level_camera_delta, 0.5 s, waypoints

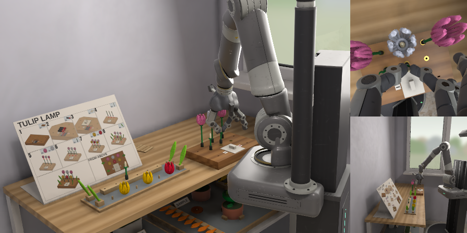R 143 700 1832, -7 95 29, 90 -6 43, 1, tips 0 -14 176, 30 94 176, 0 11 177, -30 95 176. Base. Camera 1608, -2 33 94, 100 6 0

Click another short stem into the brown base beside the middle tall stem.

R500508500500500500499t500505498i500500501m500492497r500500500 B500500500
